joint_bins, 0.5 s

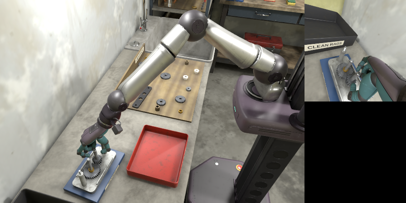R joints -10 62 26 70 -27 16 14, 654 345 943, -8 15 -98, 87 49 0, 23, tips 16 20 107, 17 73 108, 7 44 72, -10 41 62, -21 39 57. Torso joints 771. Base. Camera 357 810 1697, 13 -72 -68, -98 -20 1

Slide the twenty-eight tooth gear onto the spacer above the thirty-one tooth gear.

133 108 137 128 135 149 124 62 128 128 128 128 128 128 128 128 129 128 128 131 128 128 130 128 128 128 128
